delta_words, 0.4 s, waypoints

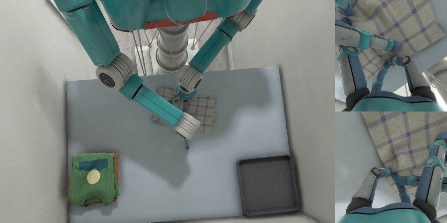R 56 1099 95, -4 99 12, 97 1 24, 1, tips 0 -6 123, 96 0 108, 0 8 123, -99 0 106. L 71 1096 205, -1 99 -12, -100 0 8, 1, tips 0 6 123, 97 0 108, 0 -8 123, -98 0 107. Base. Camera 1932, 0 99 13, 100 0 0

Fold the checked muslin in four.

R up 18 close 1t500504498i503500496m500494497r500500500 L up 19 tipaway 0 close 1t500496497i503500496m500506497r500500500
